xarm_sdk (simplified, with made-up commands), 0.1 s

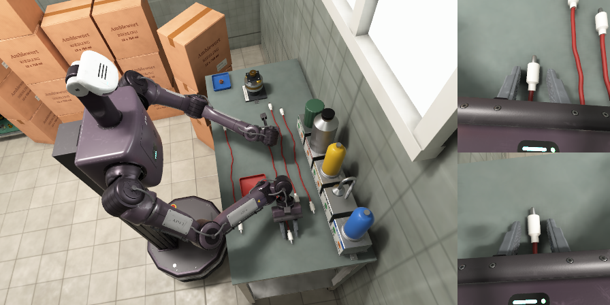R 568 -291 16, 0 -68 -73, -100 0 0, 38. L 568 225 16, 0 68 -73, 100 1 0, 38. Base. Camera 429 -625 1198, -4 54 -84, 98 -13 -13
right.set_servo_cartesian([567.7, -291.0, 15.6, -180.0, -43.2, -90.1])
right.set_gripper_position(294)
left.set_servo_cartesian([568.3, 224.8, 15.6, 179.9, -43.0, 90.4])
left.set_gripper_position(297)
base.move(0.0, 0.0, 0.0)

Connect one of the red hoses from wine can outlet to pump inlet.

right.set_servo_cartesian([567.7, -291.2, 11.7, -180.0, -43.2, -90.5])
right.set_gripper_position(0)
left.set_servo_cartesian([568.1, 225.2, 13.0, 179.9, -43.0, 90.4])
left.set_gripper_position(3)
